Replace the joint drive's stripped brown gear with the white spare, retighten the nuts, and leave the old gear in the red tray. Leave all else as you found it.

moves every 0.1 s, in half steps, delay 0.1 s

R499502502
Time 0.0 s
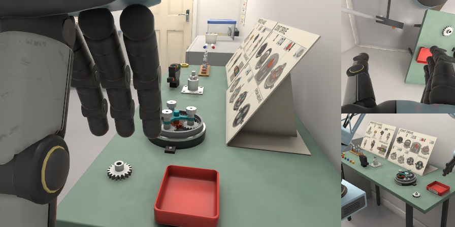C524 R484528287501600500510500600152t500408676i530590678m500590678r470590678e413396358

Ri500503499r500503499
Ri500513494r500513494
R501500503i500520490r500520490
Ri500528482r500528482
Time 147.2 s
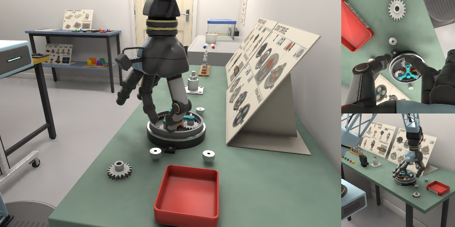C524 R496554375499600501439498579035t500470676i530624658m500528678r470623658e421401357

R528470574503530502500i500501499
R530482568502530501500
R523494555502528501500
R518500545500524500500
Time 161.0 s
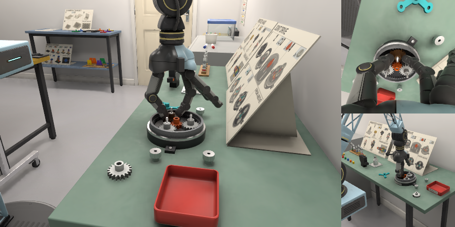C524 R501564401502600500594498533019t500477676i530624657m500519678r470625657e433402396

Rt500532483i500493506m500456473r500492506
Rt500533483i500492506m500458473r500492506
R501496503t500530484i500492506m500459474r500492506
R501486503i500492506m500458473r500492505
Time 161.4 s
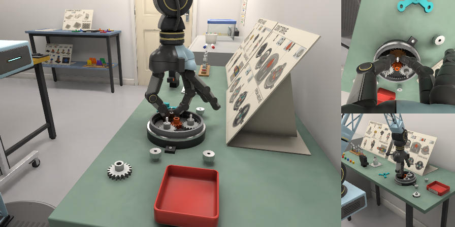C524 R501564401502600500594498533010t500481674i530616664m500514675r470616663e433402396

R501472503i500492505r500492505
R501456503i500492505r500492505
R501448503i500492505r500492505
R502450501i500492505r500492505
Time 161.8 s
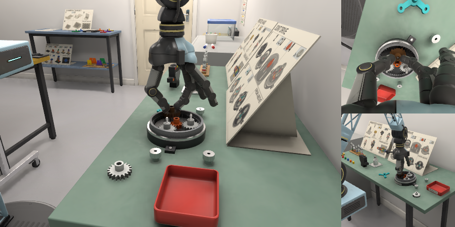C524 R501556401502600500594498533010t500481674i530607670m500514675r470607670e427398396

R503464488t500525488i500492505m500463478r500492504
R504482465t500520491i500491504m500470484r500491504
R508494440t500515494i500493503m500477489r500491504
R508502415t500512496m500481492r500492504
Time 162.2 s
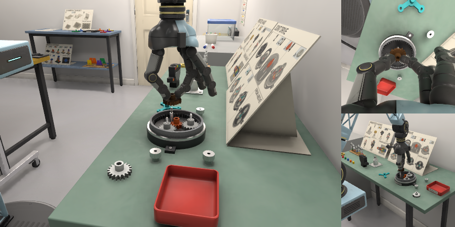C524 R501550398502600500594498533010t500481674i530599675m500515676r470598674e424396394

R509504398t500514495i500497501m500478490r500496502
R511504390t500515494r500499500
R514504390t500515494i500499500m500479490r500502499
R514504390t500518492m500475487
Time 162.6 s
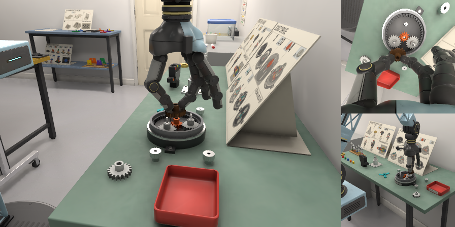C524 R504550374502600501594498533011t500480675i530593677m500515676r470591677e425397381

R511504390499502502500t500517493m500476488r500501500
R511502390t500514494m500480491
R511502395t500512495m500483492
R510502404r500501500
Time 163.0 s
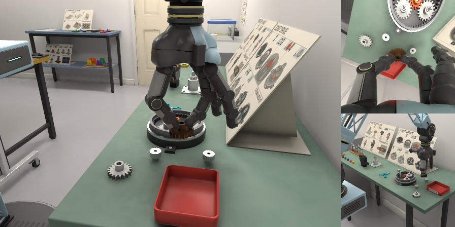C524 R506550350501600501595499533011t500480675i530593677m500515676r470593677e426400370

R508504419i500501500
R507504437m500482492
R505502456
R505502473
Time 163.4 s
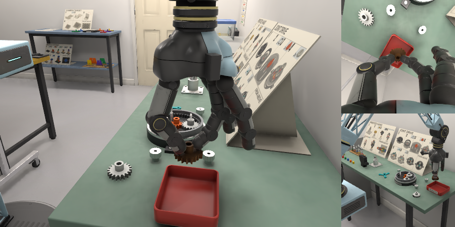C524 R507550335501600501595499533011t500480675i530594677m500515676r470594677e427402364

R504502486
R500502496
hold
hold
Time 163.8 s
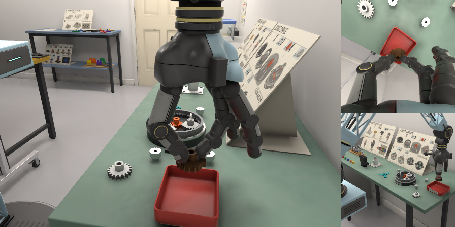C524 R508550331501600500595499533011t500480675i530594677m500515676r470594677e427403362

hold
hold
R501510503
R501520503
R498538503501500498500
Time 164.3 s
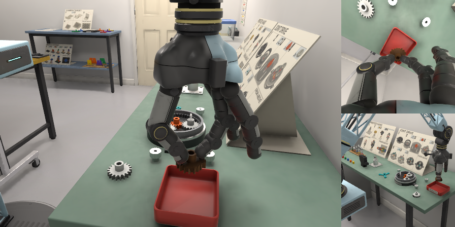C524 R508552331501600500595499532011t500480675i530594677m500515676r470594677e428404362

R498552503
R498560503
R501556503
R499546502t500514494m500479490r500500499
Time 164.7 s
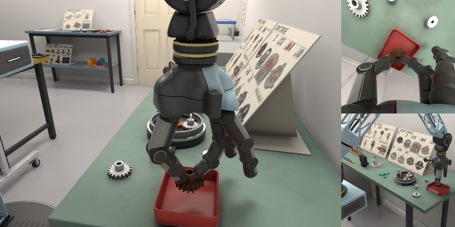C524 R508563331502600501595498533011t500480675i530594677m500515676r470594677e433409359

R499534502t500514495
R498524503t500512495m500481491
R501514503
hold
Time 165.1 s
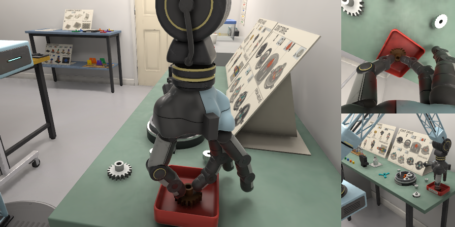C524 R508568331502600501595498532011t500480675i530594677m500515676r470594676e436412358

hold
R501504503
hold
Rt500509497m500486494
R501502503t500503499m500495498
R501500503500498500500t500499500m500501500
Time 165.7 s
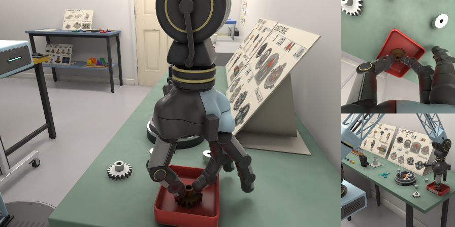C524 R508568331502600501595498532012t500480675i530594677m500515676r470594676e436412358

hold
Rt500499500
Rt500499500m500500499
Rt500497500i500502499m500503500r500502499
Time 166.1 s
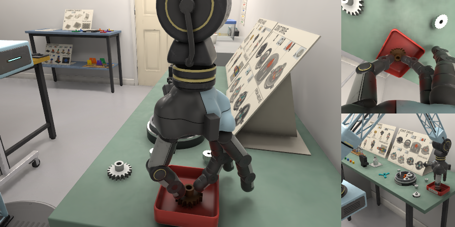C524 R508568331502600501594498533016t500478675i530594677m500517676r470594676e436412358

Rt500496500
R499500502t500497500m500503500
R499492502i500515492m500503501r500513493
R499480502i500519489m500504501r500516491
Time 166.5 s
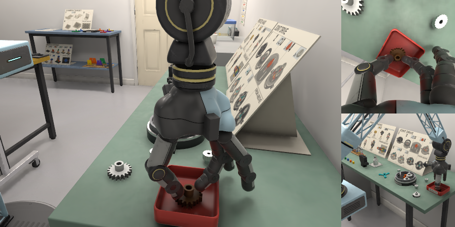C524 R508568331502600501594498533022t500475675i530596676m500520676r470596675e435411358

R497460505500496500500t500499501i500522486m500504502r500521487
R489450510500488500500i500516489r500514491
R470460520500470500500i500511492r500509494
R452478530500450500500t500499500i500506495r500507495
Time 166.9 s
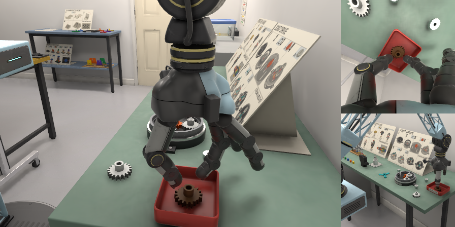C524 R506559332502600501592497539027t500474676i530621661m500524678r470617663e428405359

R440492539499436502500r500506495
R433498544499428502500r500505496
R429502546500424500500
R430502545502424501500
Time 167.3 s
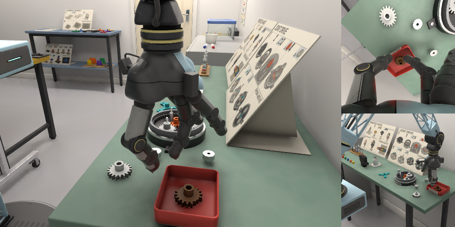C524 R493557340502600501563498578028t500473676i530624657m500524678r470624657e418399358

R434502542502430501500
R441502537500438500500
R451502532499448502500
R463502527501460503500
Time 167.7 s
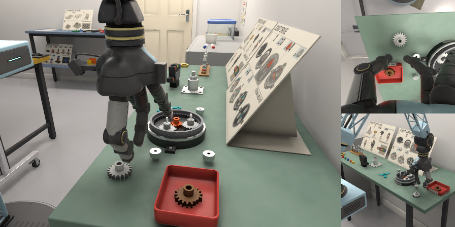C524 R479557348501600501518498598028t500473676i530624657m500524678r470625657e411395357

R475504518502474501500
R485502510500484500500
R493502508
hold
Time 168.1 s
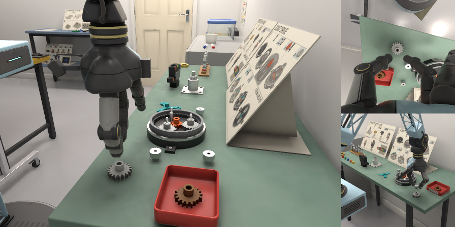C524 R474557351501600502499498600028t500473676i530624657m500524678r470625657e408394357

hold
hold
hold
R500510500
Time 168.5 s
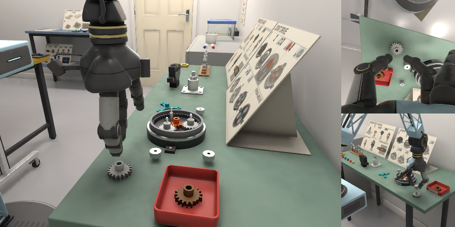C524 R474557351500600502500498600028t500473676i530624657m500524678r470625657e409394357

R498520499
R498534499
R498544499
R497544498
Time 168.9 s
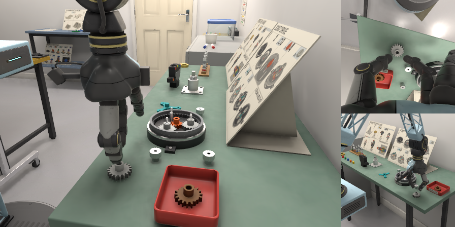C524 R474563350500600502500498600028t500473676i530624657m500524678r470625657e413397355

R497538501500502500500
R498526503
R501518503500500500500
hold
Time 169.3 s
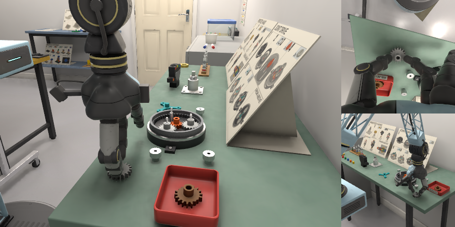C524 R474569350500600502500498600028t500473676i530624657m500524678r470625657e417400354

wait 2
Rt500502500m500498500
Rt500505500m500495500
hold
Rt500505500m500495500
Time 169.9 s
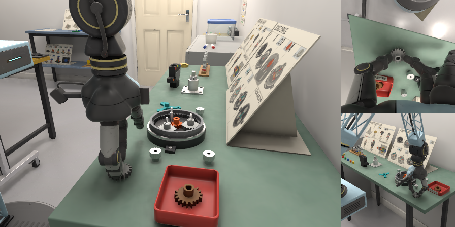C524 R474569350500600502500498600025t500474676i530624657m500523678r470625657e417400354

Rt500502500m500499500
Rt500509497i500499501m500485495r500497503
Rt500501500i500500499m500499500r500499500
Rt500503499m500495498
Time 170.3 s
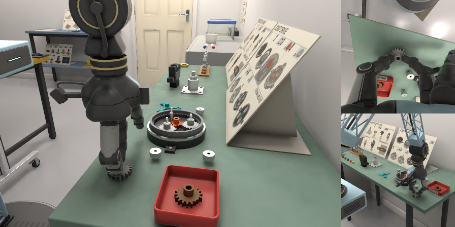C524 R473569350500600502500498600013t500479675i530624658m500516677r470624658e417400354

Rt500513495i500498502m500482492r500497502
Rt500521491i500496503m500469484r500496503
R501500503t500522490i500493505m500469484r500495504
R501492503t500520491i500492506m500470485r500495504
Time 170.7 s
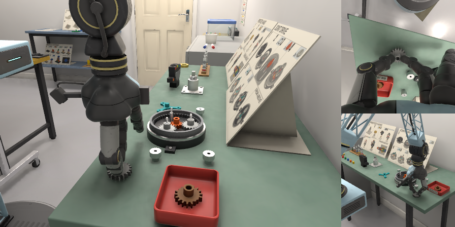C524 R473569350500600502500498600011t500481675i530619662m500515677r470615665e417400354

R501478503t500519492i500492506m500472486r500496503
R504462509500504500500t500518492i500492505m500473487r500497502
R509452519500508500500t500517493i500492505m500474488
R521448543499518502500i500493504m500475488r500498501
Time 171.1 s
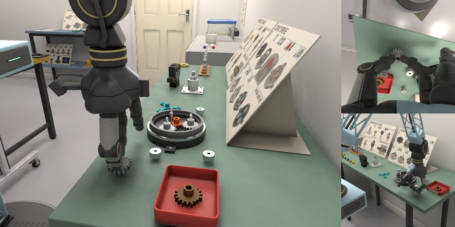C524 R474563351500600502502498600011t500481675i530608670m500515677r470609669e412396356

R534448561499530502500i500492504r500498501
R541448577499538502500t500516494m500476489r500497502
R544452584500544500500i500494503r500496502
R545470589500554500500i500494503
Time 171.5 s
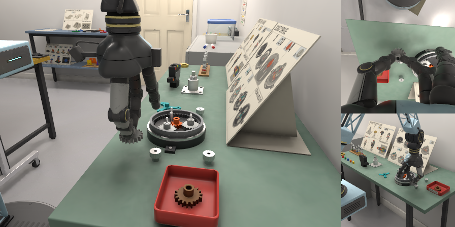C524 R481551364500600502525498597011t500481675i530600674m500515677r470607671e410391368

R547490590502562501500t500515494m500477490
R545504589502566501500m500478491r500496502
R544508586500566500500t500514494m500479491r500496502
R542510583500562500500t500513495m500480492r500495502
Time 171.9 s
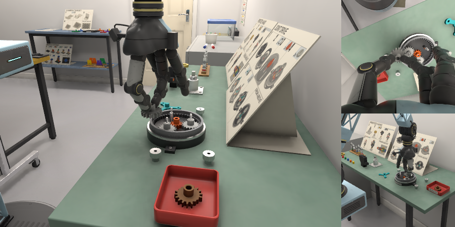C524 R490548380501600502561498580011t500481675i530595676m500515677r470603673e415392378

R541510577500558500500t500512495m500482492
R534508564500550500500t500511496m500483493r500496501
R525506552500540500500m500484493r500496502
R517506538500528500500t500510496m500484494
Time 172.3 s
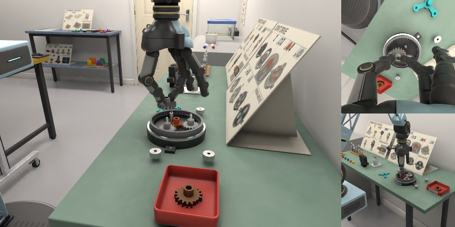C524 R499550397501600501590498544011t500481675i530595676m500515677r470597675e423395391

R511506525498516499500m500485494
R506502513499508497500r500499500
Rm500486494
R501502503t500509497
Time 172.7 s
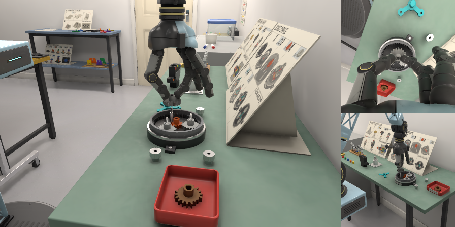C524 R501550402502600501594498533011t500481675i530595676m500516677r470594677e424396394

Rm500487495
hold
hold
R499502502499502502500
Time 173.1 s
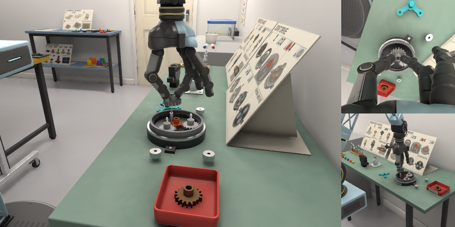C524 R501550402502600501594498533012t500480675i530595676m500516677r470594676e424396394

R501506503499512506500t500509497m500488496
R502514504498522508500t500508497
R502524504498522508500m500489496
R501530503499516506500t500507497m500489496
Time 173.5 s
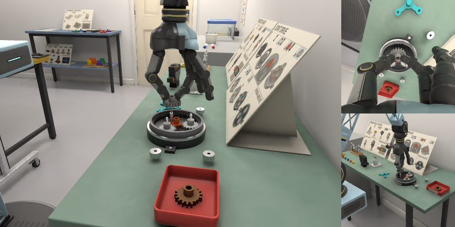C524 R501553402498600500598502522012t500480675i530595676m500516678r470594676e428398396

R499532502m500490496
R501532503t500506498m500491497
R498532503500500500500
R501528503
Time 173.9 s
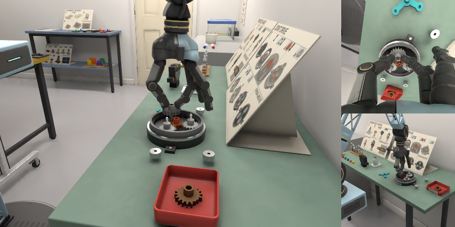C524 R501559402496600500598504518012t500480675i530595676m500516678r470594676e432401396

R501524503
R499520502
R499518502t500506498m500492497
R501514503
